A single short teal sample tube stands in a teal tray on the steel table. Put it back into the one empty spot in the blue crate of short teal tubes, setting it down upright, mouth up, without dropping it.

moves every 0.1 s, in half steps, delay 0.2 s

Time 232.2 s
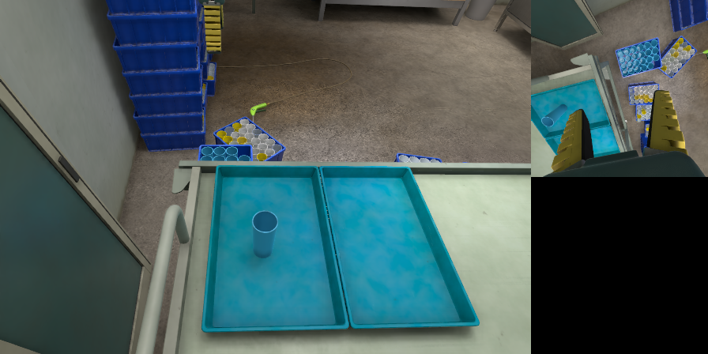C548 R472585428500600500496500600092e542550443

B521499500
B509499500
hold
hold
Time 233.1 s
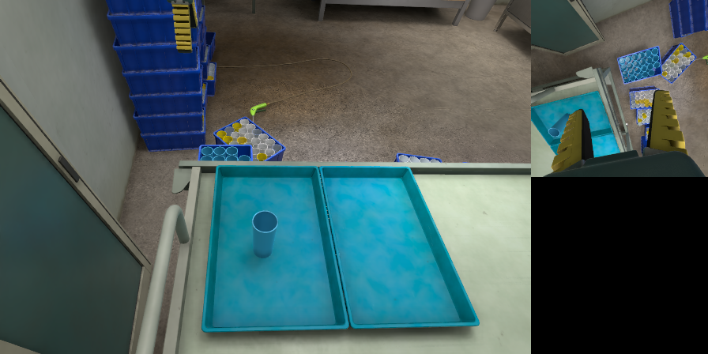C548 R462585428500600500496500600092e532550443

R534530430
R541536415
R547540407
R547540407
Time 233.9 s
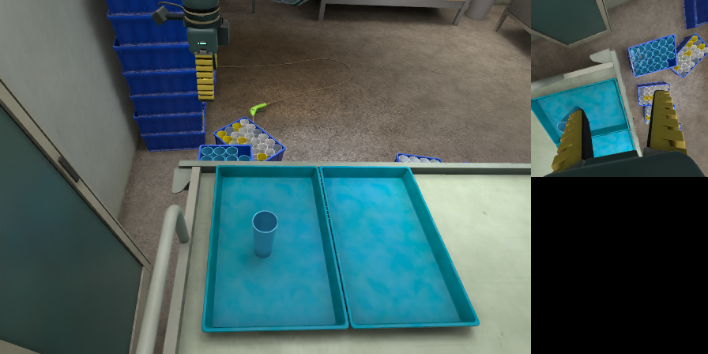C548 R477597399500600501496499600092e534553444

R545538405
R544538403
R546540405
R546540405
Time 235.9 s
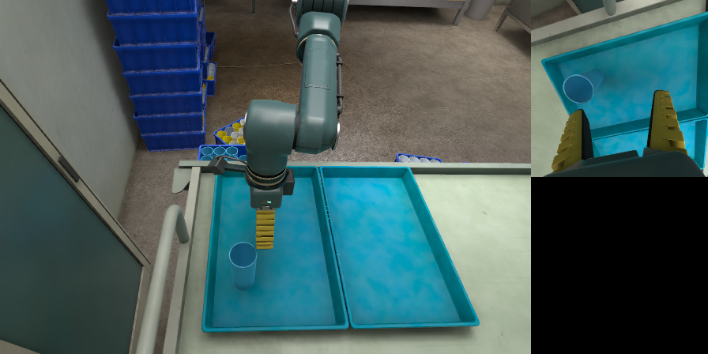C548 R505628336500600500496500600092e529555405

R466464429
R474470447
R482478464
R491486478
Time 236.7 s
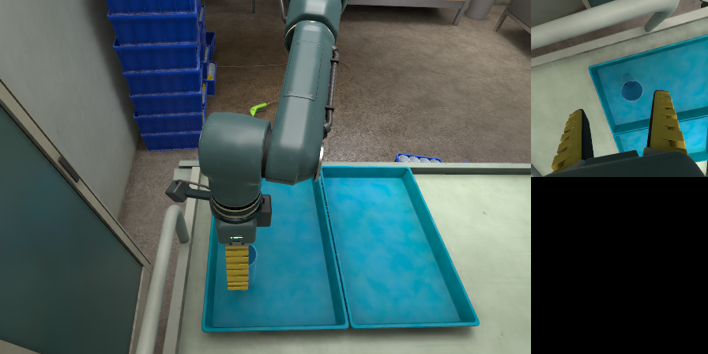C548 R495617314500600500496500600092e523538380

R500500500
hold
R500510500e500524506
R500528500e501540504
R501542502e501548502
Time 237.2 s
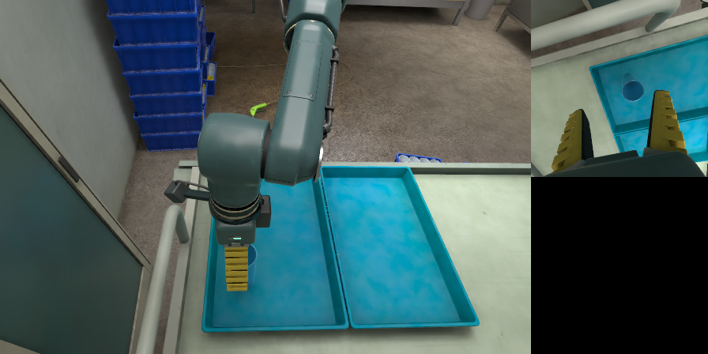C548 R495617314500600500496500600092e522537380

R499542496e500546500
R499544498e499544503
R500536500e499536503
R500520500e501520502
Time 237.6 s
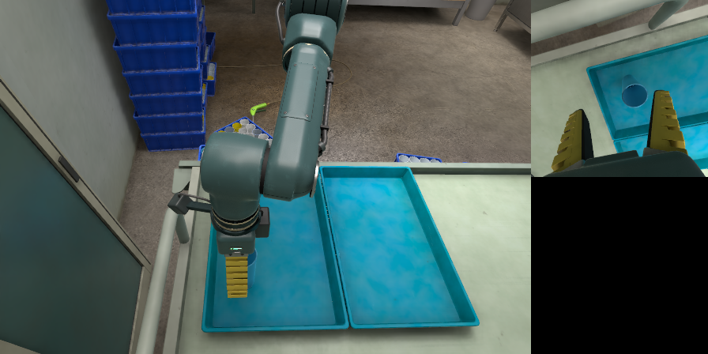C548 R495625314500600500496500600092e523547380

hold
hold
hold
hold
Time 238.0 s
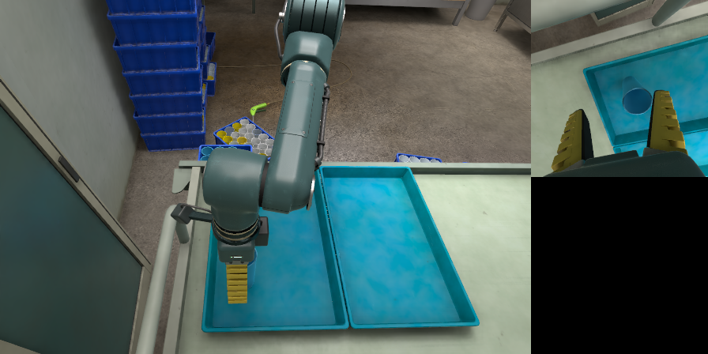C548 R495630313500600500496500600092e523552380

R501502502
R505502515
R507504527
R509508533
R506506525
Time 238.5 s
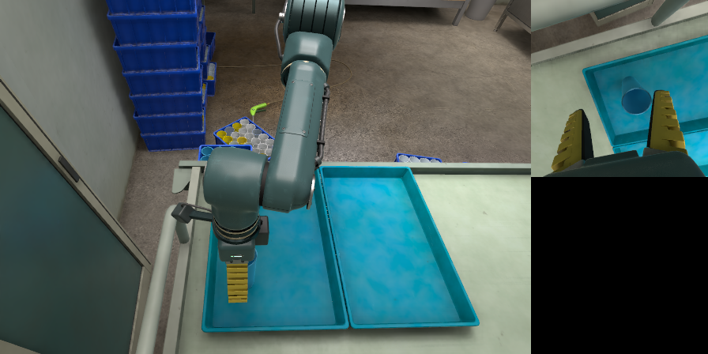C548 R495630315500600500496500600092e523553382

R506504517
R504506511
R502504506
hold
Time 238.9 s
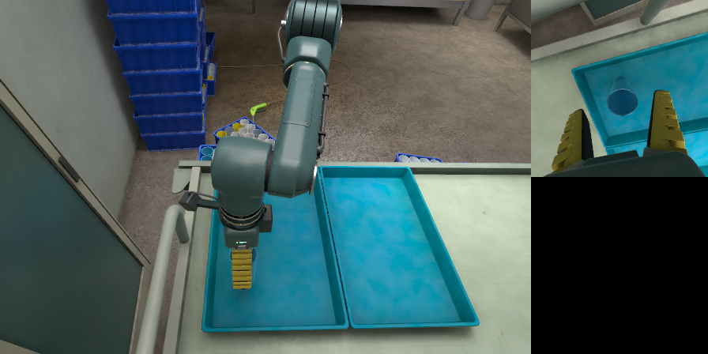C548 R496631321500600500496500600092e524559389

hold
hold
R500500500500500500460
R500500500500500500460
R500500500500500500460
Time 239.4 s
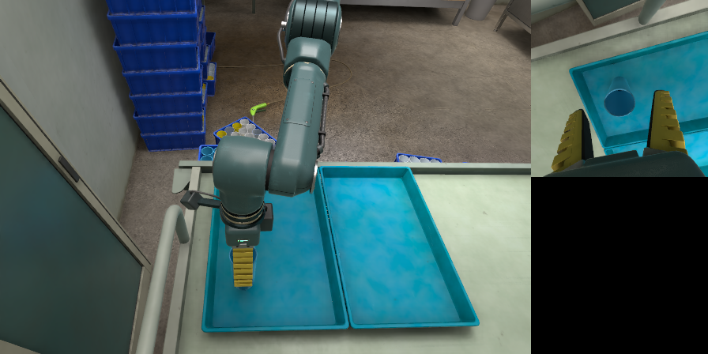C548 R497632321500600500496500600092e524559389

R501500502500500500460
R501500502500500500460
R500502500500500500460
R499502498500500500469
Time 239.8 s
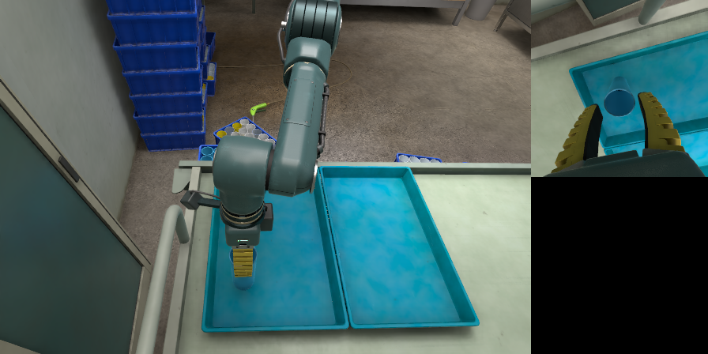C548 R497632321500600500496500600046e525560389

R500500500
hold
hold
hold
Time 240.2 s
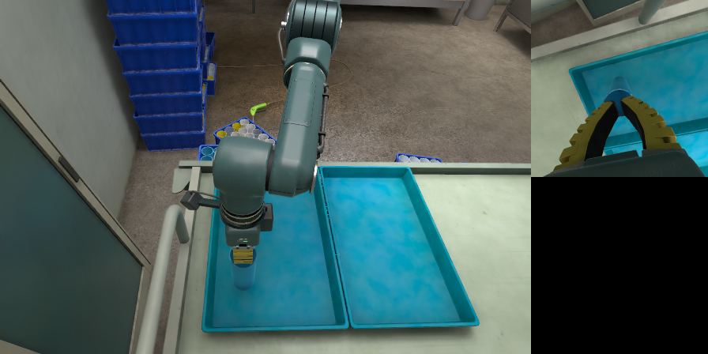C548 R497632321500600500496500600008e524559389

R500500500500500500492
hold
hold
hold
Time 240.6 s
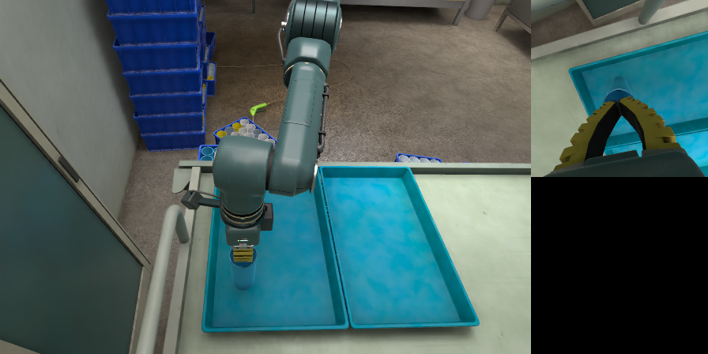C548 R497632321500600500496500600000e525560389

R500504500
R500512500
R500514500
R499512498
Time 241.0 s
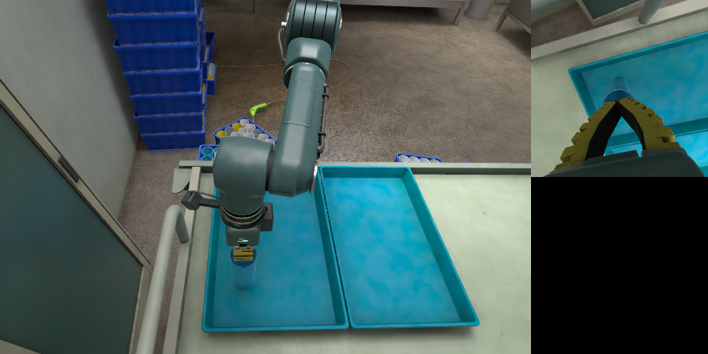C548 R497633321500600500496500600000e524560389

R500508500
hold
R500500500498500501514
hold
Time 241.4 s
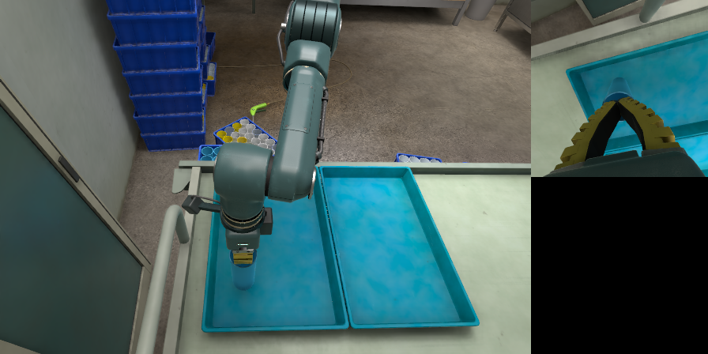C548 R497635321500600500496500600000e524560389

R500500500500500500500
hold
hold
hold
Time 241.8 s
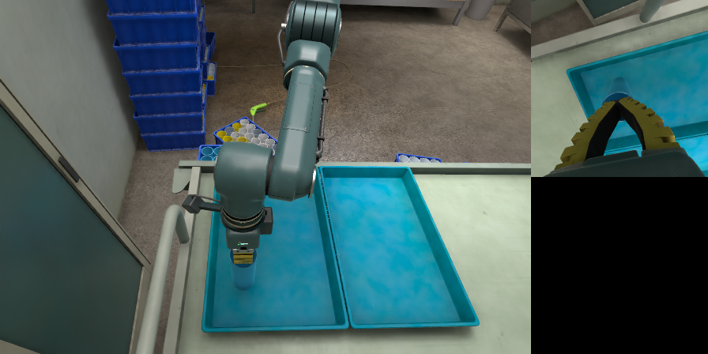C548 R497635321500600500496500600000e524560389

hold
hold
hold
hold
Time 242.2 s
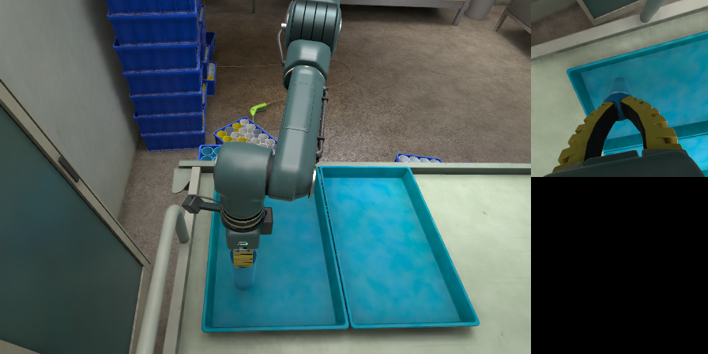C548 R497635321500600500496500600008e524560389

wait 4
R503502501
hold
hold
hold
R501478502
R500452506
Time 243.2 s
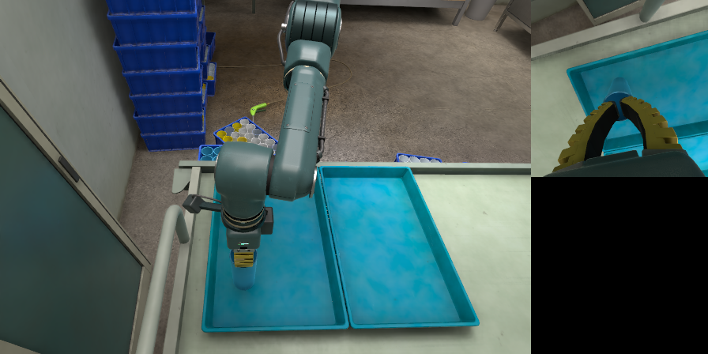C548 R497635321500600500496500600008e525560389

R497426522
R497422549
R499444580
R499472599
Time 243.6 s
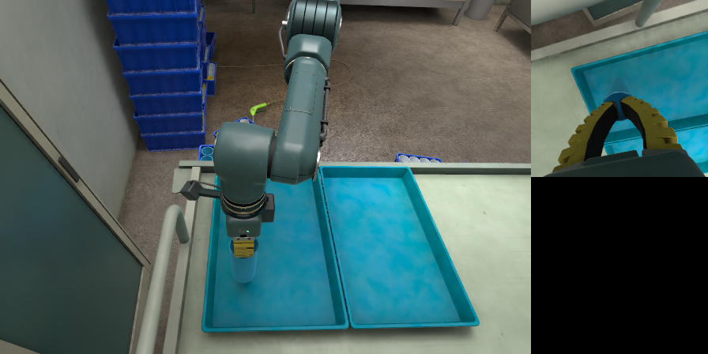C548 R497625323500600499496501600008e525560393

R497490611
R495498613
R497502613
R497502613
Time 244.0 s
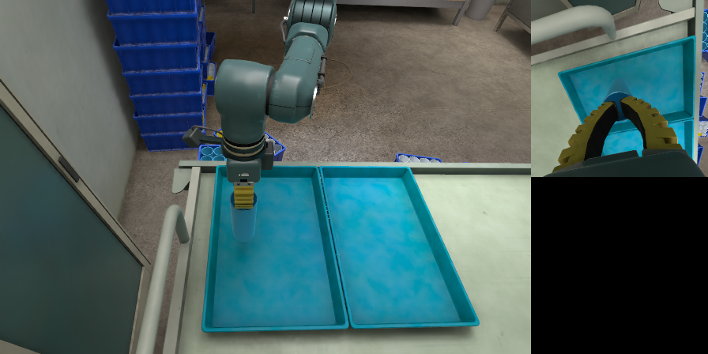C548 R496617346500600499496501600008e528568417

R497502613
R497502613
R497502613
R497502611
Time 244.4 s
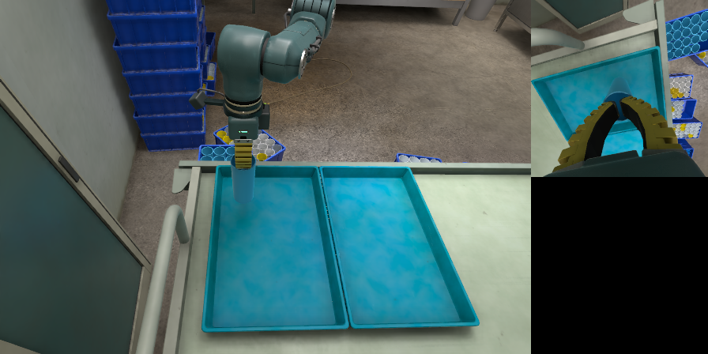C548 R495617371500600499496501600008e533571438

R497502613
R497502613
R497502613
R497502611
